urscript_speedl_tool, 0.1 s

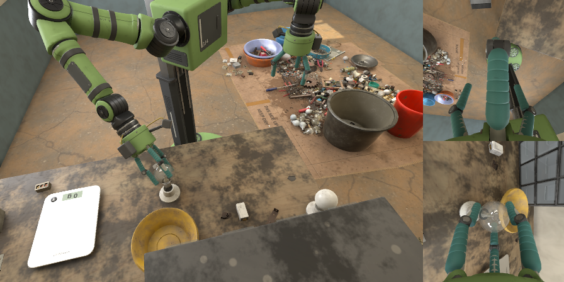R -156 558 378, 55 68 -49, 51 -73 -45, 52. L 246 460 696, 0 100 0, -54 0 -84, 102. Camera 669, -3 74 67, 100 4 0

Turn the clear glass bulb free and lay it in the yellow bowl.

speedl(in_tool([-0.030, 0.048, -0.012, 0.13, 0.06, 0.83]), a=5) # right
rq_move(146) # right
speedl(in_tool([0.000, 0.000, 0.000, 0.00, 0.00, 0.00]), a=5) # left
rq_move(0) # left
